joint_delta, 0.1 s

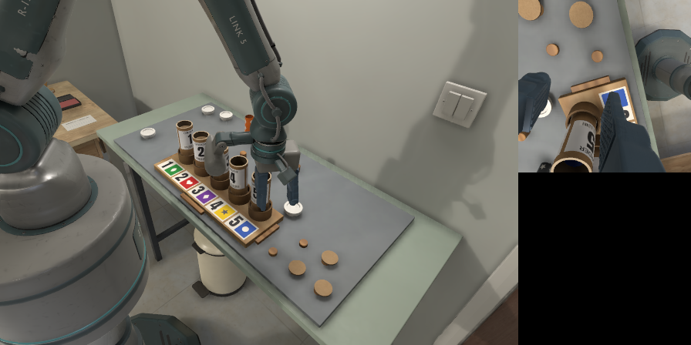R joints 17 28 126 1 27 -94, 437 -124 165, -1 1 -100, -97 25 1, 54. Torso joints 326. Base. Camera 191 -571 667, 35 69 -63, 90 -43 3

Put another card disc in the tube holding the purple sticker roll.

R552556457490484456500 B500500500
